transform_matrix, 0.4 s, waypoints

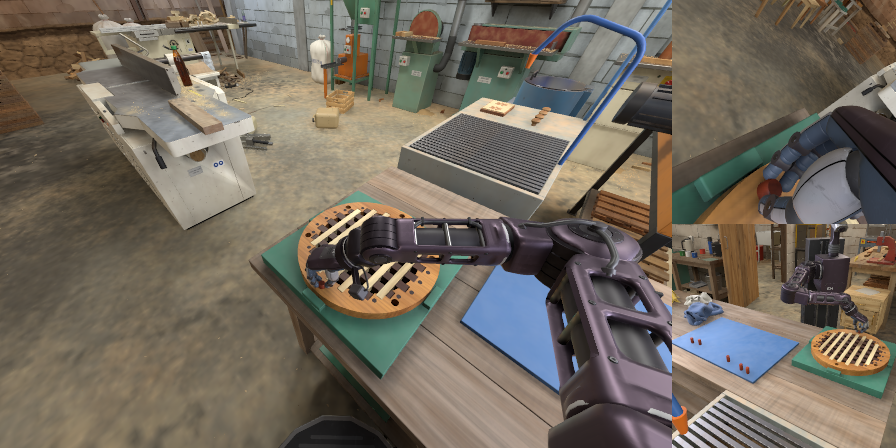R 415 36 79, 2 5 -100, 35 93 6, 10, tips 13 27 104, 21 49 106, 5 49 105, -8 34 51, -18 33 46. Base. Camera 133 0 536, 71 1 -70, 2 -100 0
matrix: -0.935 0.353 0.024 0.415 0.354 0.934 0.050 0.036 -0.005 0.056 -0.998 0.079; gripper: 0.010; thumb: 0.013 0.027 0.104; index: 0.021 0.049 0.106; middle: 0.005 0.049 0.105; ring: -0.008 0.034 0.051; little: -0.018 0.033 0.046
base: 0.000 0.000 0.000

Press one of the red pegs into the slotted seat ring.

matrix: -0.935 0.353 0.023 0.416 0.354 0.934 0.049 0.036 -0.004 0.054 -0.999 0.081; gripper: 0.000; thumb: 0.013 0.028 0.104; index: 0.020 0.048 0.106; middle: 0.005 0.048 0.105; ring: -0.008 0.034 0.050; little: -0.018 0.034 0.045
